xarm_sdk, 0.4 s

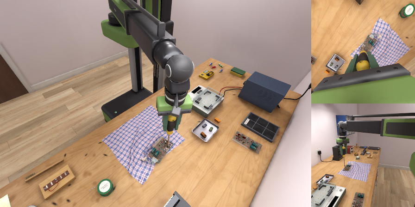R 359 731 177, 0 0 -100, 81 -59 0, 32. Camera 654 931 646, -51 -49 -70, -71 70 3
arm.set_servo_cartesian([359.4, 731.5, 177.2, 179.9, -0.1, 53.7])
arm.set_gripper_position(251)

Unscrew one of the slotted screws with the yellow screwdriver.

arm.set_servo_cartesian([360.4, 732.8, 177.0, 180.0, -0.1, 9.1])
arm.set_gripper_position(0)
